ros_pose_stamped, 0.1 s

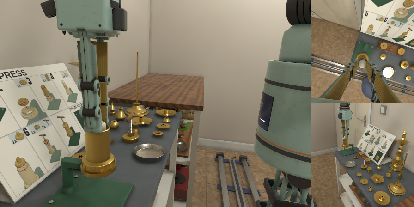R 565 417 198, 0 0 -100, 16 -99 0, 33. Camera 361 801 344, 20 -94 -26, -98 -22 3
pose: {position: {x: 0.5650, y: 0.4170, z: 0.1979}, orientation: {x: -0.997, y: -0.081, z: 0.000, w: 0.000}}
gripper: {position: 0.0333}

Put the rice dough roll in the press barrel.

pose: {position: {x: 0.5649, y: 0.4169, z: 0.1977}, orientation: {x: -0.997, y: -0.081, z: 0.000, w: 0.000}}
gripper: {position: 0.0444}
